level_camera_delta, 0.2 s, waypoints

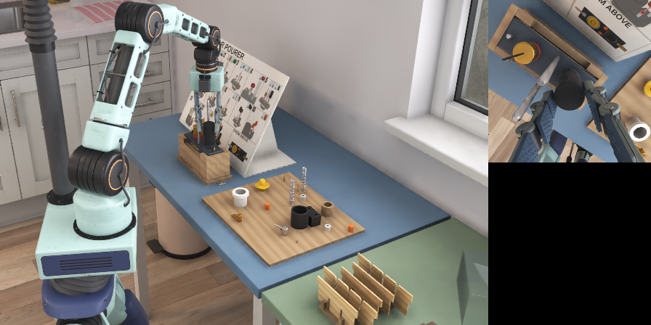R -105 835 1785, 1 100 1, 99 0 -12, 40. Base. Camera 1001, 0 48 88, 100 -1 0

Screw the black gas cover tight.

R502499500500459500503 B500500500
